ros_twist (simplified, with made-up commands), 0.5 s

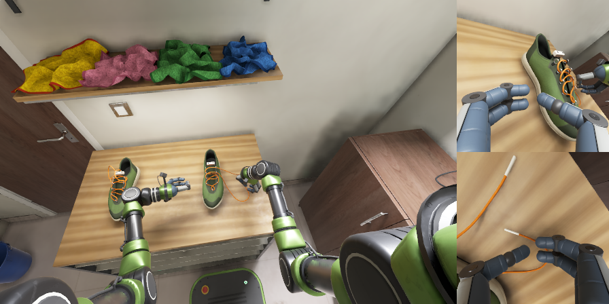R 520 -171 907, -1 0 -100, -65 -76 0, 8, tips 0 -13 129, 12 12 130, -12 12 130. L 558 121 979, 58 -65 -50, -50 -76 41, 10, tips 0 15 130, 12 -13 131, -12 -13 131. Base. Camera 107 -11 1785, 59 -9 -80, -15 -99 0

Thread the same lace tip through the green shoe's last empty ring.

right_twist: {linear: {x: 0.003, y: 0.006, z: -0.045}, angular: {x: -0.01, y: -0.01, z: -0.13}}
right_gripper: {position: 0.008}
right_thumb: {thumb_x: 0.000, thumb_y: -0.003, thumb_z: 0.003}
right_index: {index_x: 0.000, index_y: 0.001, index_z: 0.003}
right_middle: {middle_x: 0.000, middle_y: 0.005, middle_z: 0.001}
left_twist: {linear: {x: 0.000, y: 0.000, z: 0.000}, angular: {x: 0.00, y: 0.00, z: 0.00}}
left_gripper: {position: 0.011}
left_thumb: {thumb_x: 0.000, thumb_y: 0.000, thumb_z: 0.000}
left_index: {index_x: 0.000, index_y: 0.000, index_z: 0.000}
left_middle: {middle_x: 0.000, middle_y: 0.000, middle_z: 0.000}
cmd_vel: {linear: {x: 0.000, y: 0.000}, angular: {z: 0.000}}
